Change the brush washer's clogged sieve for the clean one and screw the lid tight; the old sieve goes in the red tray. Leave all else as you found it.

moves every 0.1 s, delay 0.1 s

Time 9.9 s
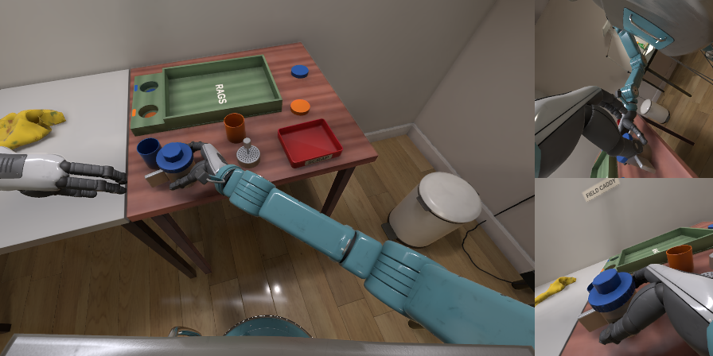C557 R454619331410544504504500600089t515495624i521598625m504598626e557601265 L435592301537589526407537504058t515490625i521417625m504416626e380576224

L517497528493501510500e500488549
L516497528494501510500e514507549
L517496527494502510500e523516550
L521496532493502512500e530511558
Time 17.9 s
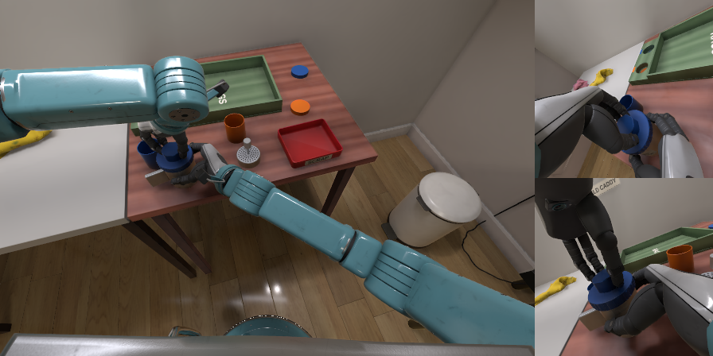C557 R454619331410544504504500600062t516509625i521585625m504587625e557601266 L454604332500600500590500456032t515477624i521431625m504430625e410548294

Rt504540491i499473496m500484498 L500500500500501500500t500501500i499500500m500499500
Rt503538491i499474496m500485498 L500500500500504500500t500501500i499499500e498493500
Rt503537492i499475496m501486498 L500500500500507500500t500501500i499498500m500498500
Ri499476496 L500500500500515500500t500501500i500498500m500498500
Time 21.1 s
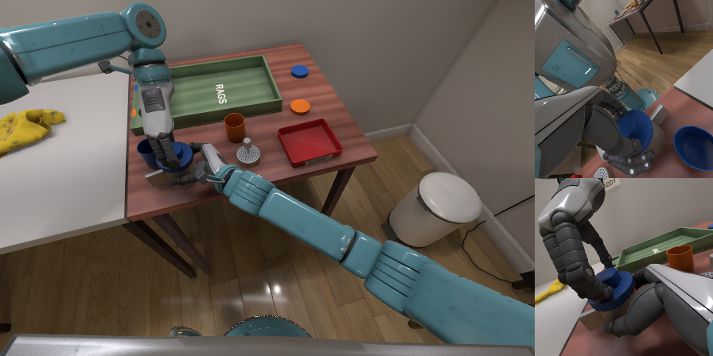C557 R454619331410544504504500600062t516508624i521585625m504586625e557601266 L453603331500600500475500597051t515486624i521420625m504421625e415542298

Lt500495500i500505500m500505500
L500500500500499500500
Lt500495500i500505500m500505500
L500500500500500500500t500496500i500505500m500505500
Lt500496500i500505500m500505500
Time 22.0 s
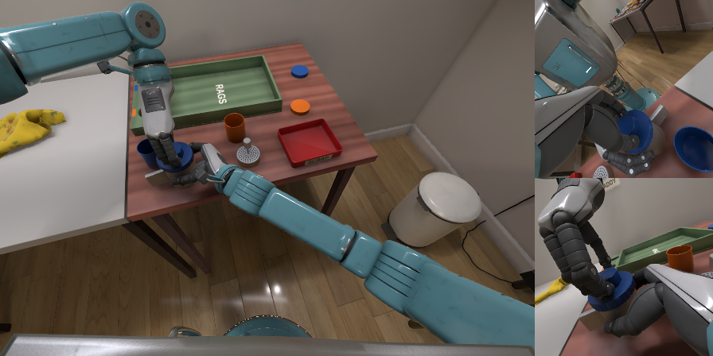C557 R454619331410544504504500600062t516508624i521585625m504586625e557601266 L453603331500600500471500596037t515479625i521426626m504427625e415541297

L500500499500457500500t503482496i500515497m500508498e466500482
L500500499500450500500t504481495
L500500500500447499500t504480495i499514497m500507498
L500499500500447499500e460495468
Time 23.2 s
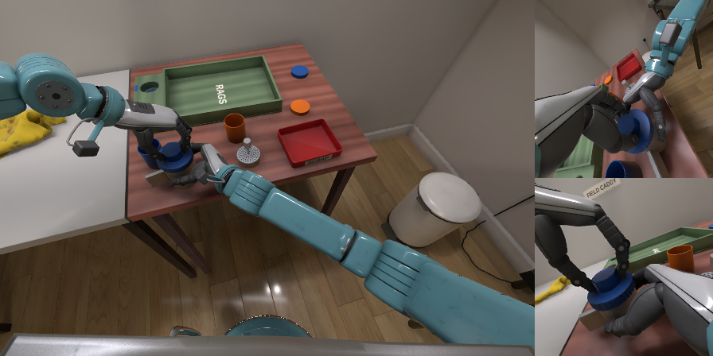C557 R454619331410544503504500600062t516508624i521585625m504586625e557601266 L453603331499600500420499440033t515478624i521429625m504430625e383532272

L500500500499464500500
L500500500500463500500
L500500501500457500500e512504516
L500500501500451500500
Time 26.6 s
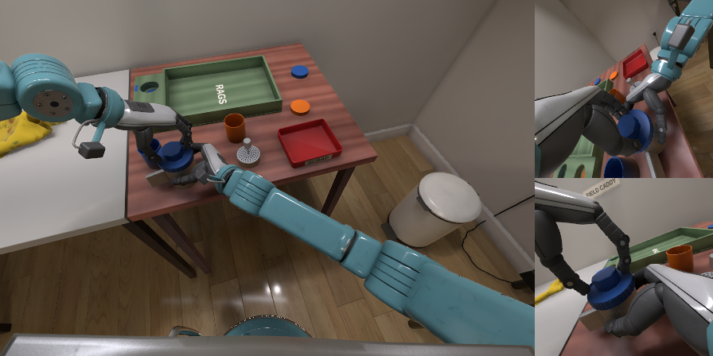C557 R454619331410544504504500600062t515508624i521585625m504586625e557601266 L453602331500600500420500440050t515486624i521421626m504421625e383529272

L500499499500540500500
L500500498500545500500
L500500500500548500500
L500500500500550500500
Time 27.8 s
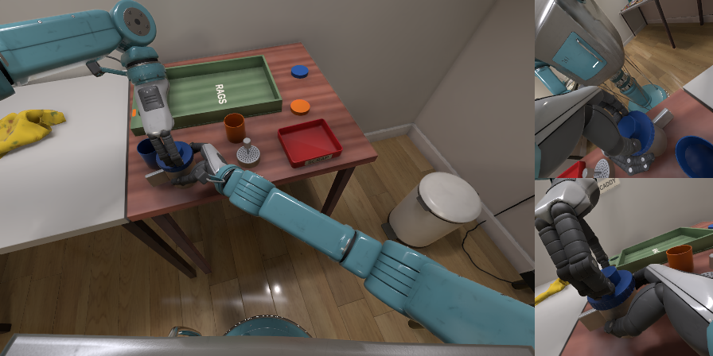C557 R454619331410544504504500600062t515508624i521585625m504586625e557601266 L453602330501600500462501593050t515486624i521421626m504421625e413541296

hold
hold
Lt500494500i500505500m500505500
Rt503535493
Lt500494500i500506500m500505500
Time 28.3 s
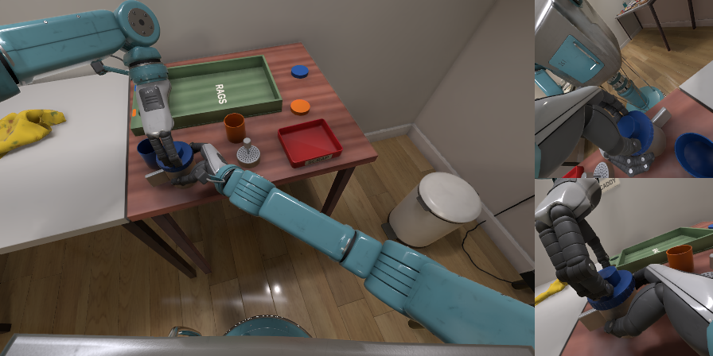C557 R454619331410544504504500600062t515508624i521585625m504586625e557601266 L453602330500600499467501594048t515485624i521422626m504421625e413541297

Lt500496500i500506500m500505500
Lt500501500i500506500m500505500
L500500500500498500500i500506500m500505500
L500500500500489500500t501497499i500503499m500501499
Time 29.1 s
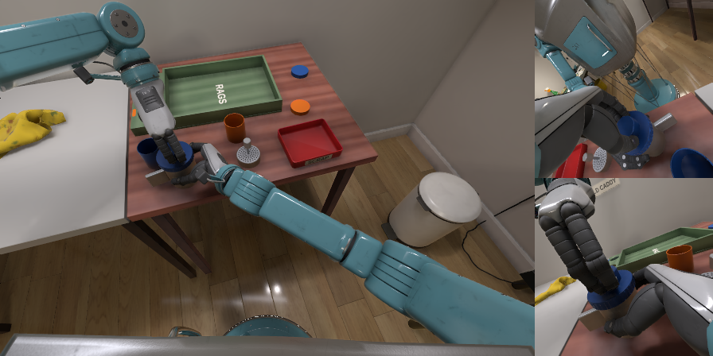C557 R454619331410544504504500600062t515508624i521585625m504586625e557601266 L453602330500600500445500583035t514480624i521430625m504429625e406541293

L500499500500446499500i499514496e460495467
L500499501500446499500m501507498
L500499501500448500500
L500499501500454500500e480485477
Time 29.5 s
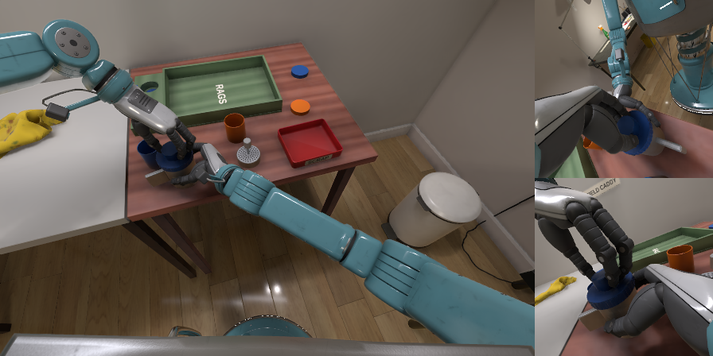C557 R454619331410544503504500600062t516508624i521585625m504586625e557601266 L453602330500600500401500511034t514478624i522430625m504429625e390539280

L500500501501460500500
L500500501501464500500
L499500500501466500500e494488491
L499500500500467500500e497487495
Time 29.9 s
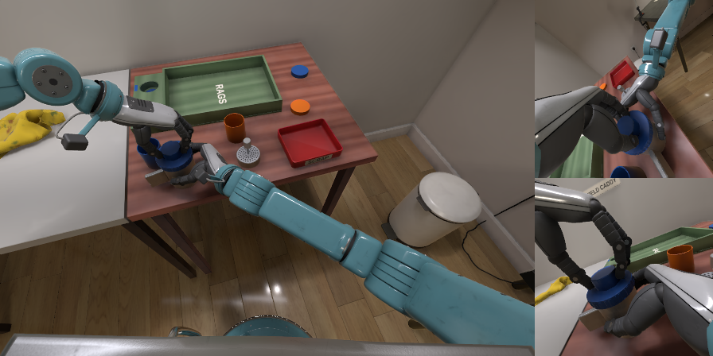C557 R454619331410544503504500600062t516508624i521585625m504586625e557601266 L454602330499600500413499451034t514478624i522431625m504429625e383534272

L500500500500468500500
L500500500500466500500
L500500501500461500500
L499500501500456500500e511504515
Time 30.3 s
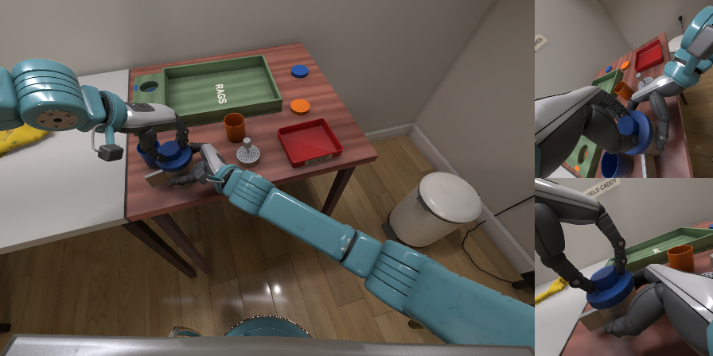C557 R454619331410544503504500600062t516508624i521585625m504586625e557601266 L454602330500600500446500416034t514478624i522431625m504429625e383531271

L499500501500451500500
L500500501500448500500t504481496m500507498
L500500501500446500500e534503535
L499500500500446500500
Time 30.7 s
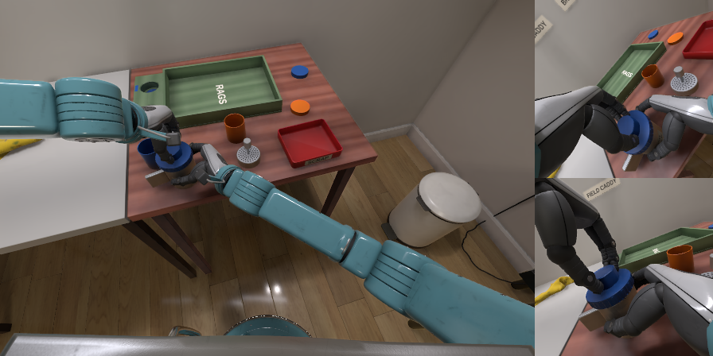C557 R454619331410544504504500600062t516508624i521585625m504586625e557601266 L454602331500600500513500401034t515479624i522431625m504429625e391534281

L499500500500446501500e539505530
L500500500499449501500t500481495e538505525
L500500499499459501500e531498518
L500500499500471500500e522490511
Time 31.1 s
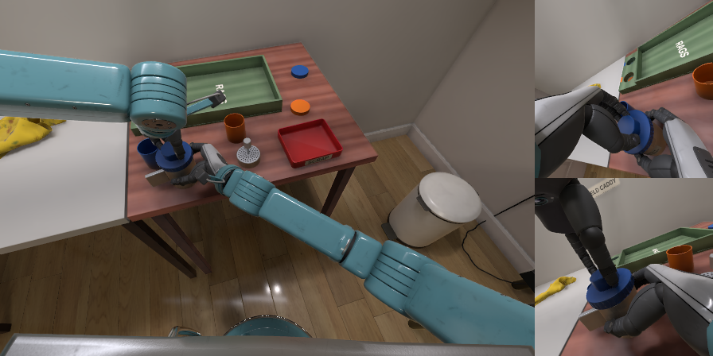C557 R454619331410544504504500600062t516508624i521585625m504586625e557601266 L454602331500600500574500433033t517479624i521430625m504430625e407536294

L500498500500485500500
L500497500500495500500e505490502
L499496500
L500495500t499481495i499513497
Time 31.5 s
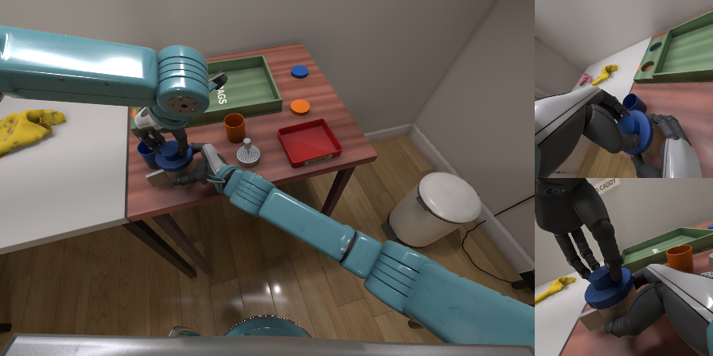C557 R454619331410544504504500600062t516508624i521585625m504586625e557601266 L454601331500600500593500464033t516479624i521431625m504430625e413532297

L500497500
hold
hold
L500499500500501500500
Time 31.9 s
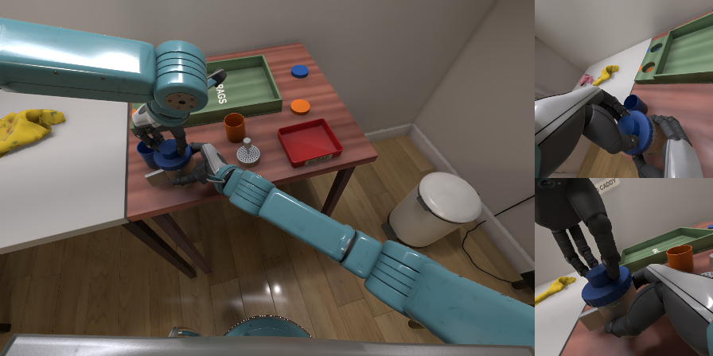C557 R454619331410544504504500600062t516508624i521585625m504586625e557601266 L454600331500600500593500464034t514479624i521431625m504430625e413531296

L500493501500503500500
L500487503500507500500
L501484511500512500500
L503485521500517500500
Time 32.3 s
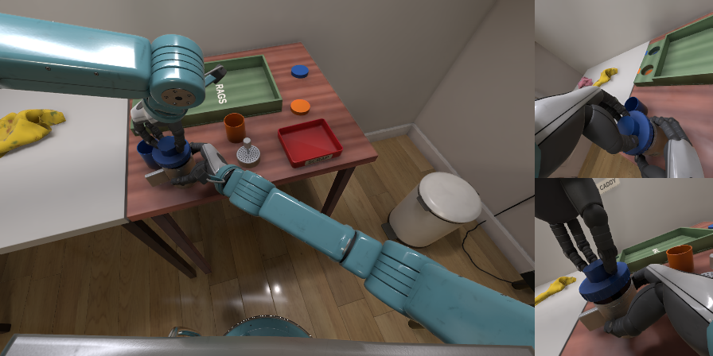C557 R454619331410544504504500600062t516508624i521585625m504586625e557601266 L454598331500600500592500461034t514479624i521431625m504430625e412529296

L504490531500519500500
L505497538500519500500e504495501
L505501540501519500500
L505503538501519500500
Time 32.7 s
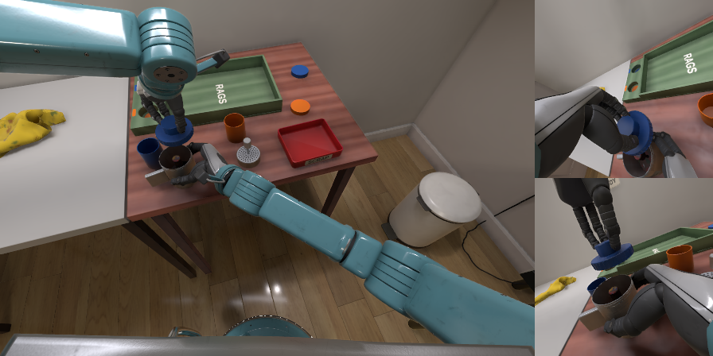C557 R454619331410544504504500600062t516508624i521585625m504586625e557601266 L455593344500600499577500437034t514479624i521431625m504430625e412526295

L504508533500519500500
L504514528501519500500
L503522520501519499500
L502528513500520499500
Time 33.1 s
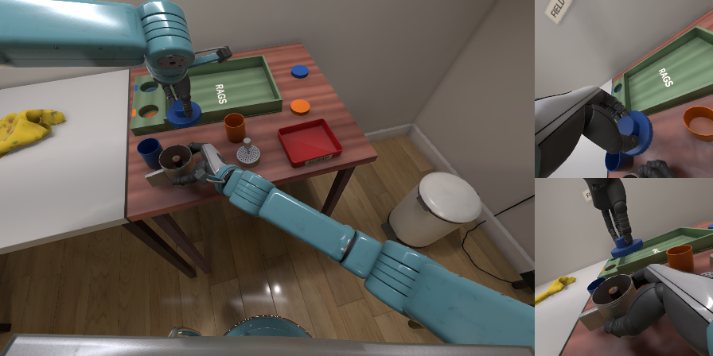C557 R454619331410544504504500600062t516508624i521585625m504586625e557601266 L457596358499600500556500417034t514479624i521431625m504430625e413529296

L501534507500520500500e494515498
L500539503501519500500e494516498
L500538500501517499500e493518497
L499535499500514499500e495518497
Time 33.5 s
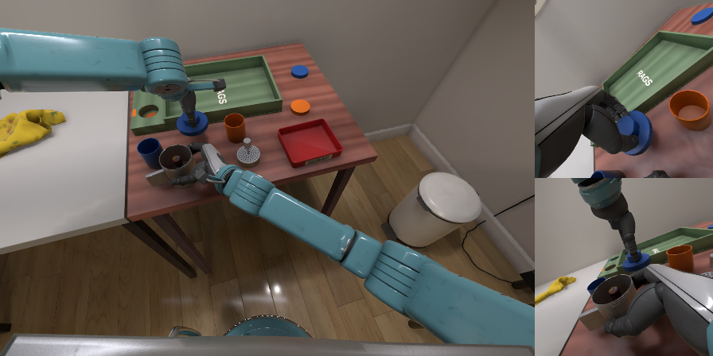C557 R454619331410544504504500600062t516508624i521585625m504586625e557601266 L458610362499600500530500405034t514479624i521431625m504430625e411535296

L500525500500509500500e499513499
L500515500e501508500
L500507500
hold
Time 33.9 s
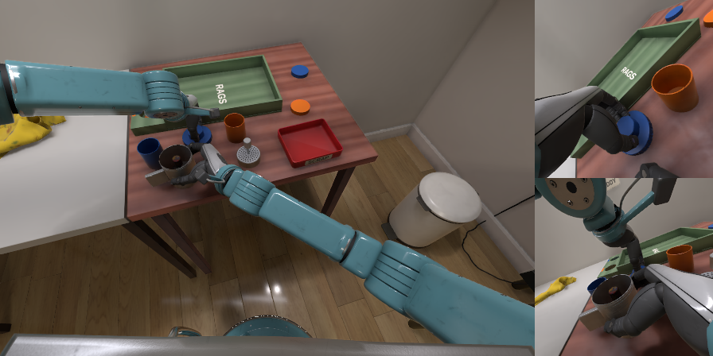C557 R454619331410544504504500600062t516508624i521585625m504586625e557601266 L457621362500600500516500401034t514479624i521431625m504430625e410541295

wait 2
Lt501490498i500506498m500503499
Lt501500500i500501500m500501500
Lt500501500i500499500m500499500
Lt500501500i500498500m500498500
L501499500t500501500i500498500m500497500
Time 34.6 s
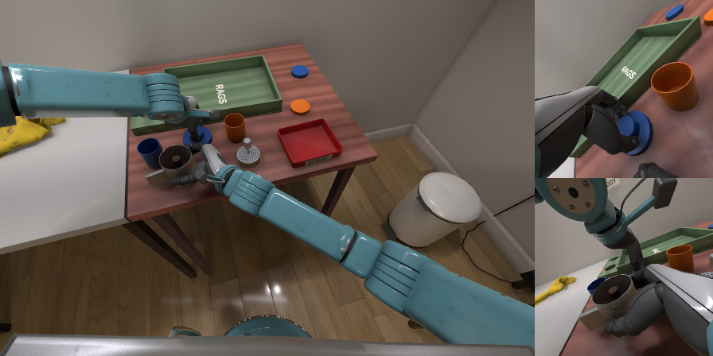C557 R454619331410544504504500600062t516508624i521585625m504586625e557601266 L457622362500600500516500401037t514481624i522429625m504429625e410542295

L501498500t500502500i500497500m500497500
L500494500t500508500i500490500m500491500
L500488500i500490500m501488500
L500476500t501506500m501491500
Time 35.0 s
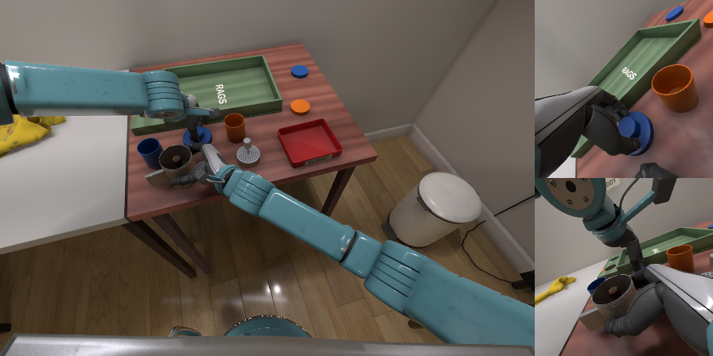C557 R454619331410544504504500600062t516508624i521585625m504586625e557601266 L457621362500600500516500401043t514483624i522425625m504425625e410541295

L500466500t501502500m501493500
L500462500m500499500e495478497
L500464500m500501500e495478496
L499473500m500502500e495485496
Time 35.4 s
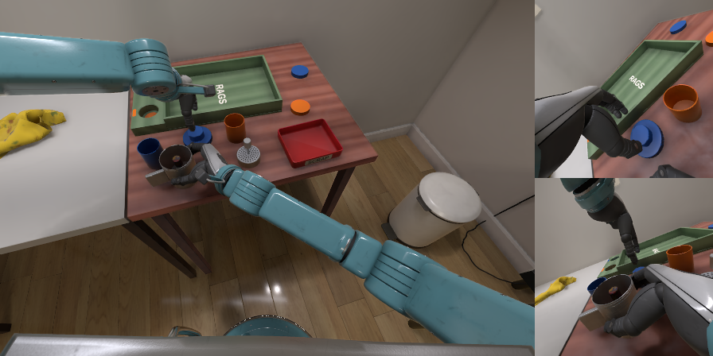C557 R454619331410544504504500600062t516508624i521585625m504586625e557601266 L458606362500600500516500401057t515489624i522418625m504415625e408534294

L500483500e498491498
L500492500
hold
hold
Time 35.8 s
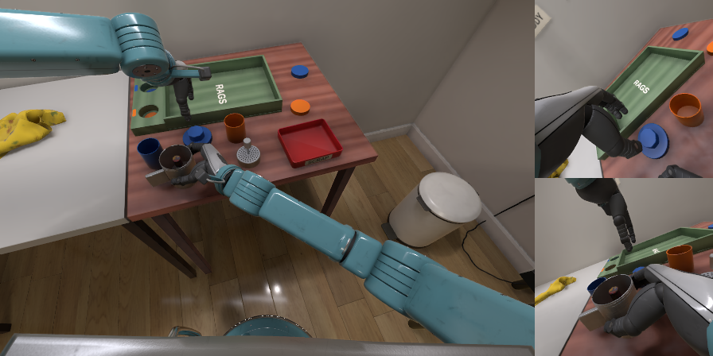C557 R454619331410544504504500600062t516508624i521585625m504586625e557601266 L457599362500600500516500401056t515489624i522418625m504417625e407529293

hold
Lt500503501i499496501m500505499
Lt500510501i497489501m500521489
Lt500517500i495482499m501534471
Lt500519498i495482497m502532455
Lt500514498m502518462
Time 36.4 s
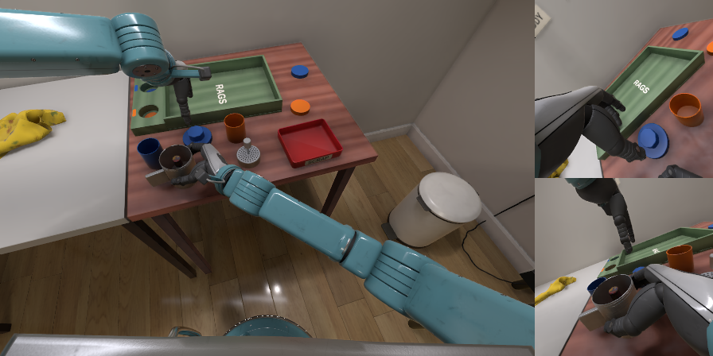C557 R454619331410544504504500600062t516508624i521585625m504586625e557601266 L457599362500600500516500401062t515502625i518403626m504446605e407529293

Li498494499
Lm500501493
Lm500500498
hold
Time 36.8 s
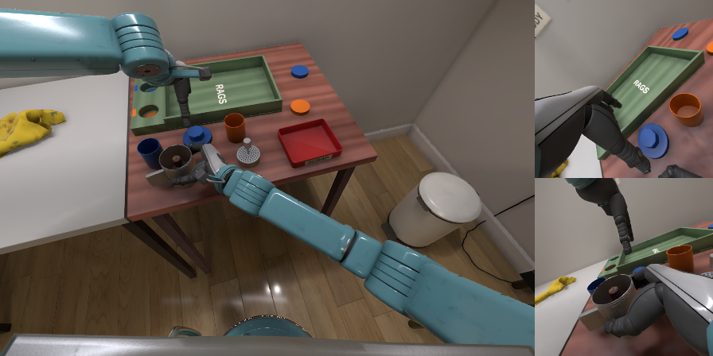C557 R454619331410544504504500600062t516508624i521585625m504586625e557601266 L457599362500600500516500401072t515512623i515394624m506456575e407529293

Lt500498501i500508502
L500498500500501500500t500492502i500514502
L500496500500503500500t500489501i500516501
L500493498500505500500t500487501i500512500
L500491494500507500500i500511500
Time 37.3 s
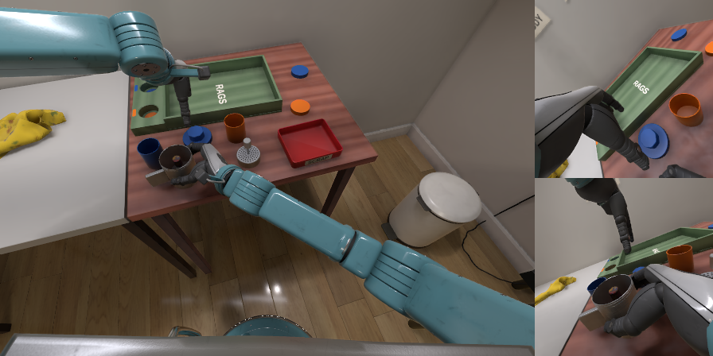C557 R454619331410544504504500600062t516508624i521585625m504586625e557601266 L457599362500600500514500401059t515506624i515408626m506456575e406529293

L499492489500509500500i500512500
L498495485500510500500t500497498i500512500
L497498482500510500500t500493499i500512500
L497500480500510500500t500490500i500512500
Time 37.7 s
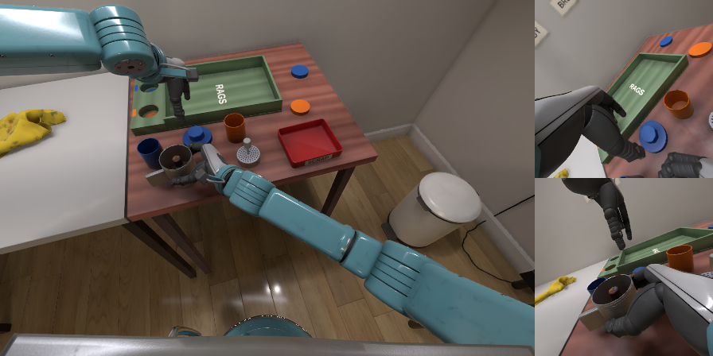C557 R454619331410544504504500600062t516508624i521585625m504586625e557601266 L457596359500600500504500400043t515497625i515420626m506456575e401528289

L498500479500510500500t500489500i500506500
L498500479500510500500t500489500i500505500e485498487
L497500480500510499500t500490500e485497486
L497500480499510500500t500489500
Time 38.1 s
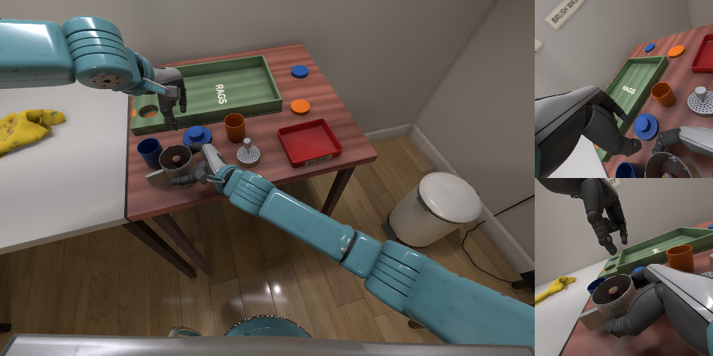C557 R454619331410544504504500600062t516508624i521585625m504586625e557601266 L456595349500600501487501401025t515484625i515432626m506456575e394527284

L498500479499510500500t500499499i500504499
L498501479500511500500t501494499i501509498m500500498
L497500480500511500500t500496500i499500500m500500499
L497500480499510500500t500495499i500503499
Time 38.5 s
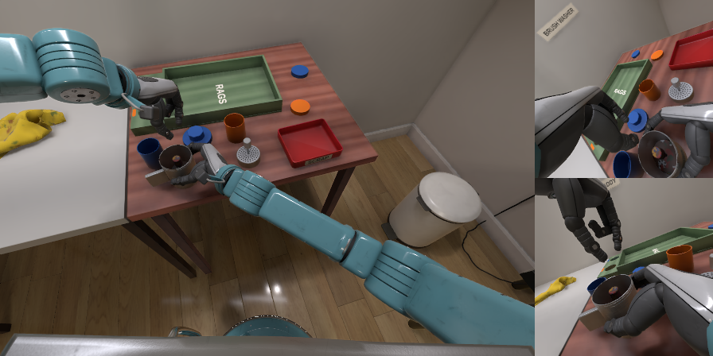C557 R454619331410544504504500600062t516508624i521585625m504586625e557601266 L455595340500600501471501404015t515477624i516437625m506456574e388528277

L498502482499510500500t500489497i501508497m500500498
L498505485500510500500t500501500i500498500m500500501
L499508490500509500500t499501501i499494501
L499510494500508500500i499492502
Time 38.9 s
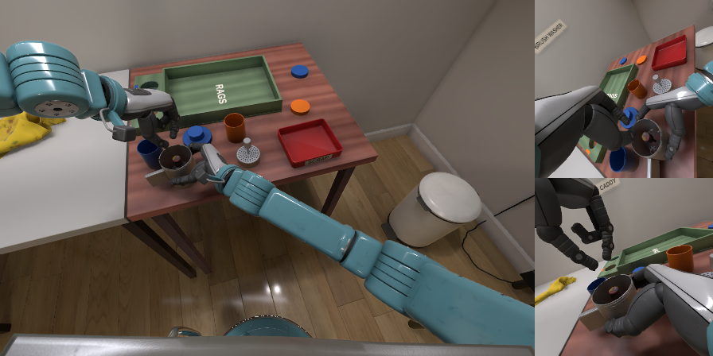C557 R454619331410544504504500600062t516508624i521585625m504586625e557601266 L454596333500600500458500409004t516468622i516443623m506456573e384529272

L499509497500505500500t500501501
L500506499500503500500
L500503500
hold
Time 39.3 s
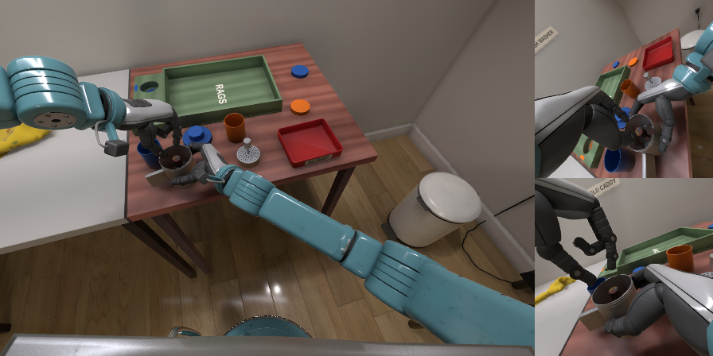C557 R454619331410544504504500600062t516508624i521585625m504586625e557601266 L453600331500600501450500414011t515472624i515435625m506456574e383530271

hold
hold
hold
L501506500
L501513501e502502504
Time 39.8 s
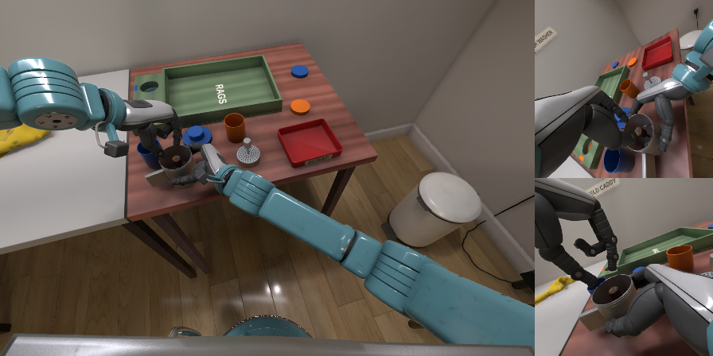C557 R454619331410544504504500600062t516508624i521585625m504586625e557601266 L453600331500600500449500414011t515472624i515435625m506456574e383530271

L500517501
L500518500
L500517499
L500514500
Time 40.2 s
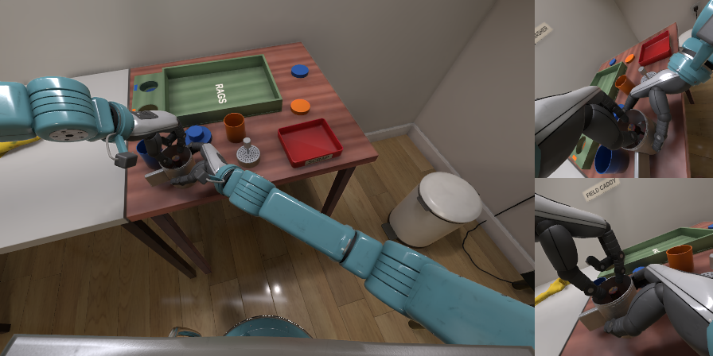C557 R454618331410544504504500600062t516508624i521585625m504586625e557601266 L454607330500600500449500414011t515472624i515435625m506456574e384532272

L500508500
hold
L500502500499500500500i499497501
Li499496501
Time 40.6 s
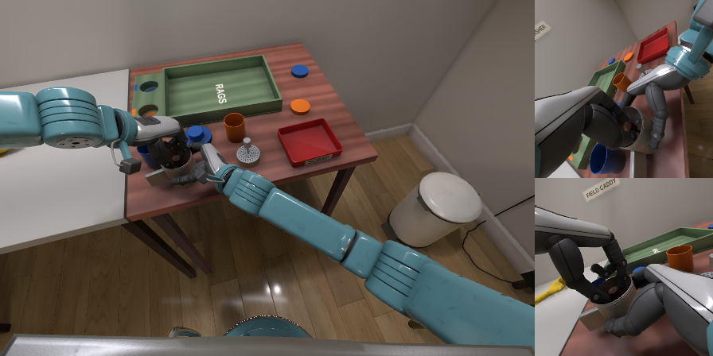C557 R454618331410544504504500600062t516508624i521585625m504586625e557601266 L454610331500600501449501414009t515471624i516437625m506456574e384534273

hold
Lt500502500i499495501
hold
Li499494501
Lt500499501i500500501
Lt500496500i500504500
Li501505500
Lt500495500i501507500
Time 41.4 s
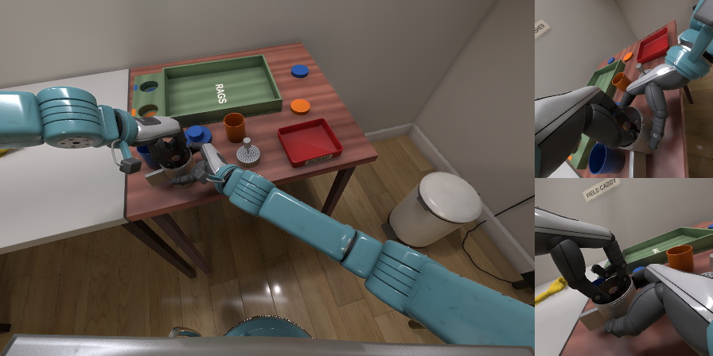C557 R454618331410544504504500600062t516508624i521585625m504586625e557601266 L454610331500600500449500414008t515470625i515437626m506456574e384534273

Lt500494498i501507498
Lt502482494i503518493m500500497
Lt503471488i505528486
Lt504469486i506530484m500500497
L500499499t504468486i506531484m500500497
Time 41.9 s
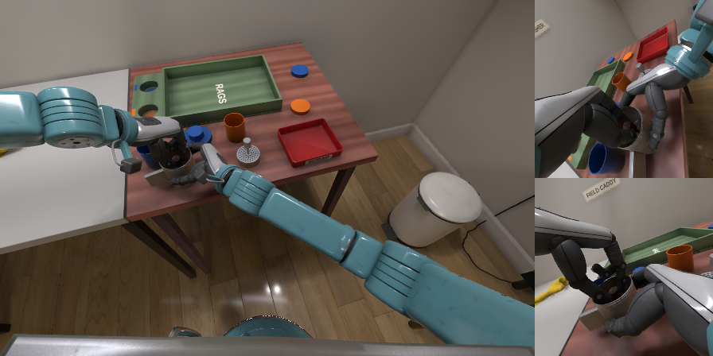C557 R454618331410544504504500600062t516508624i521585625m504586625e557601266 L454610331500600500449500414004t515467624i516441626m506456572e384534273

L500496499t503475490i504524489m500500497
L500491500t502482494i503517493m500500497
L500485501m500500497
L501479501t502478492i503521492m500500497
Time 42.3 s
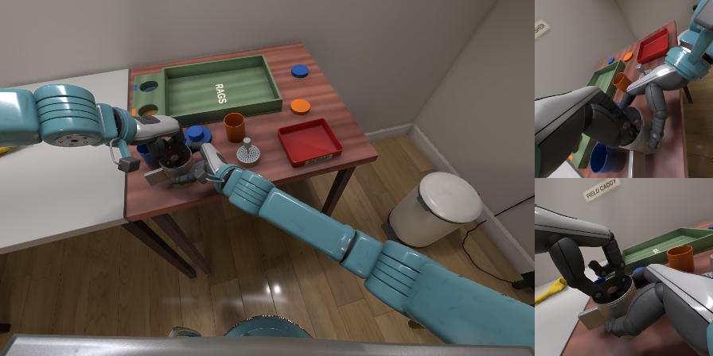C557 R454618331410544504504500600062t517508624i521585625m504586625e557601266 L453608330500600500449500414004t515467624i516440625m506456569e384534273

L501473500t503475491i504524490m500500497
L500471500t503472489i505527488m500500497e497486494
L500472500t504470487i506530485m500500497e500486496
L500473500t504469486i506531484e498488495
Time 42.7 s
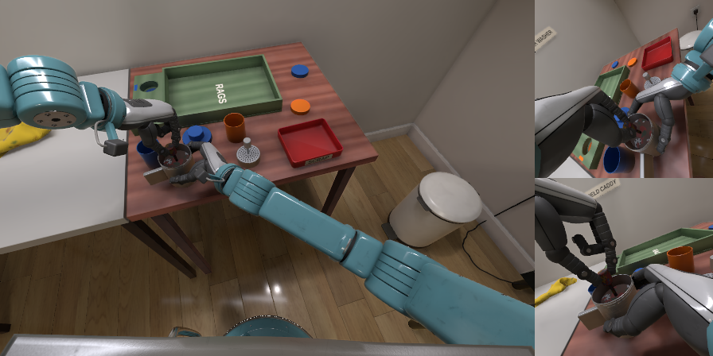C557 R454618331410544504504500600062t517508624i521585625m505586625e557601266 L454600331500600500449500414004t515467624i516440626m506456565e383530271

L500472500m500499498e498489495
L500472500e498490495
L501474500e499490496
L500482498e499494498
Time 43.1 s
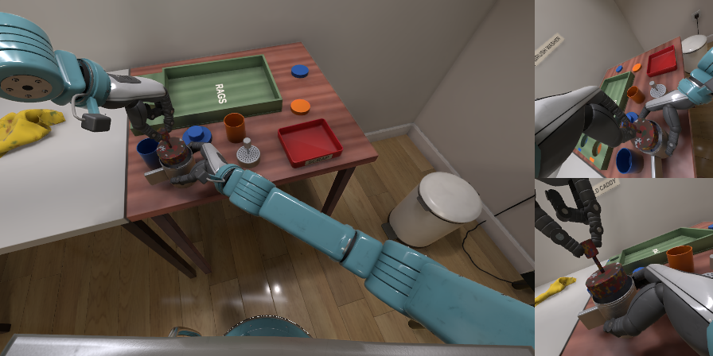C557 R454619331410544504504500600062t516508624i521585625m504586625e557601266 L454587331500600501449501414004t515466624i516440625m507455563e382525269

L500492499e501497499
Le501498500
hold
hold
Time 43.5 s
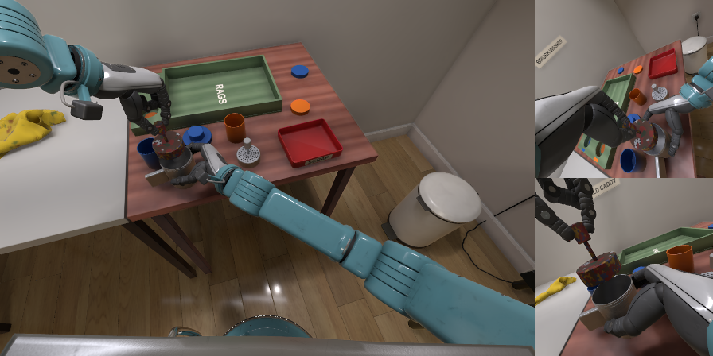C557 R454619331410544504504500600062t516508624i521585625m504586625e557601266 L454584331500600500449500414004t515466624i516440625m507455563e382523268

L501495501
L505490502
L518490506
L532494510
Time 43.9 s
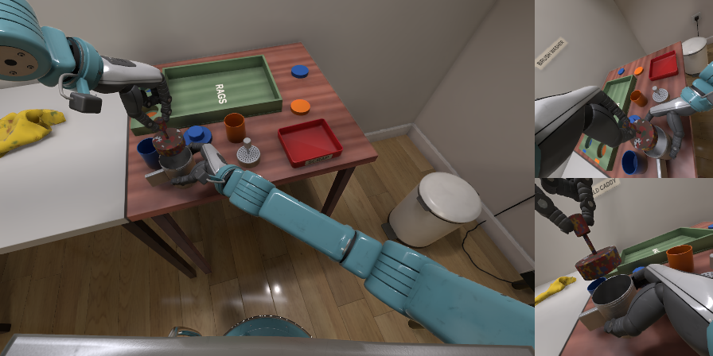C557 R454619331410544504504500600062t516508624i521585625m504586625e557601266 L455581331500600500449500414004t515466624i516440625m507455563e383522269

L542498514e530490533
L547499515e537490535
L550500515e541493535
L550500516e543494532
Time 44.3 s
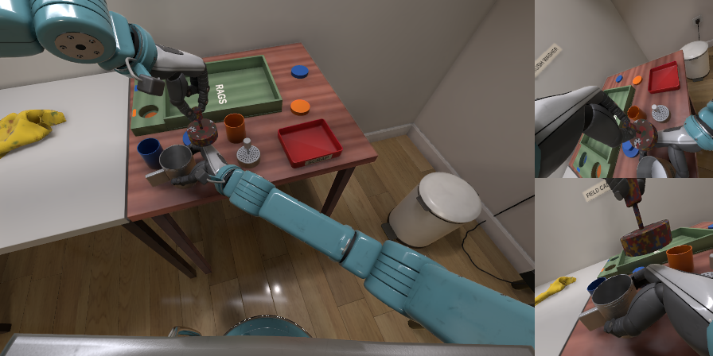C557 R454619331410544504504500600062t516508624i521585625m504586625e557601266 L474580337500600500449499414004t515466624i516440625m507455563e395518282

L549500516e544497527
L549500515e543499523
L549499515e546502521
L549499515e546502517
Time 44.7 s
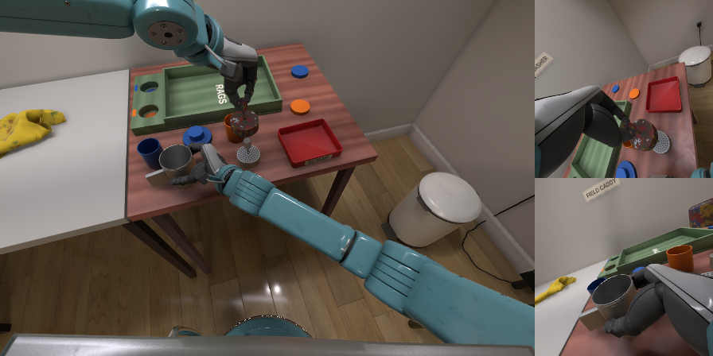C557 R454619331410544504504500600062t516508624i521585625m504586625e557601266 L495580344500600499449499414004t515466624i516440625m507455563e414517294

L549500516e548503514
L548501516e549505511
L546507515e547510508
L541514513
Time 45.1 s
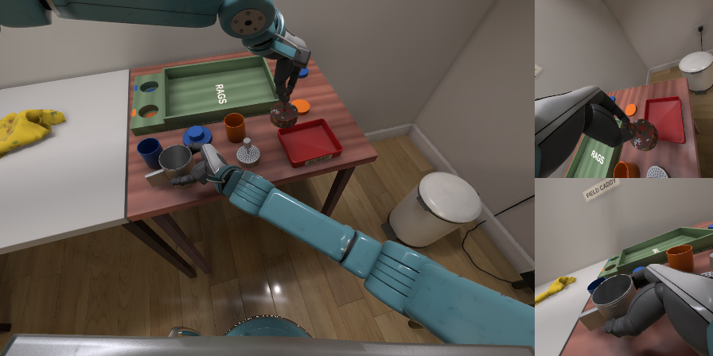C557 R454619331410544504504500600062t516508624i521585625m504586625e557601266 L517581351500600499449499414004t515466624i516440625m507455563e435518301

L530526510
L519535507
L508540504
L502541501e508522502
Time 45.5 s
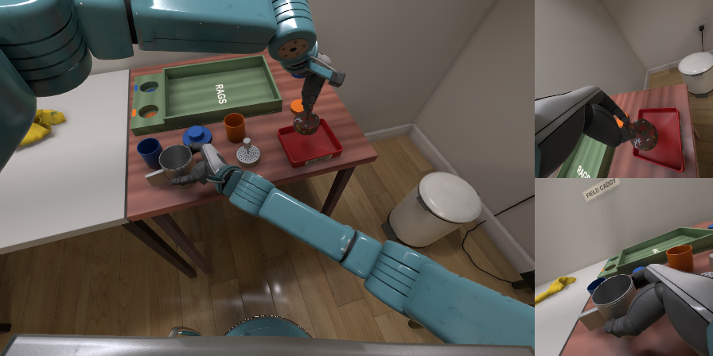C557 R454619331410544504504500600062t516508624i521585625m504586625e557601266 L529593355500600499449499414004t515466624i516440625m507455563e451527303

L500537500e505519501
L500532500e505518500
L499522500e503513500
L499513500e502508500
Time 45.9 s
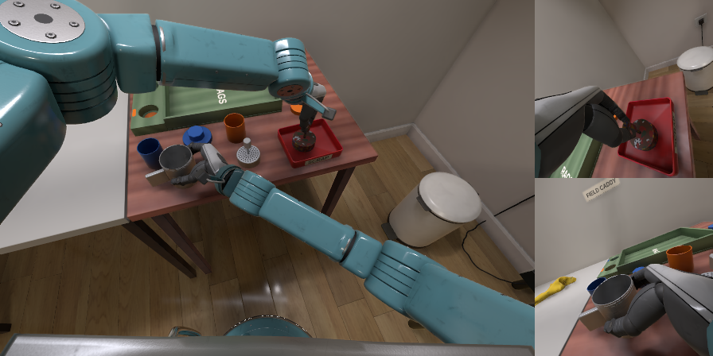C557 R454619331410544504504500600062t516508624i521585625m504586625e557601266 L529607355500600500449500414004t515466624i516440625m507455563e454536303

L500506500e501504500
Le501501500
hold
hold
L500502500t503476491i504524490
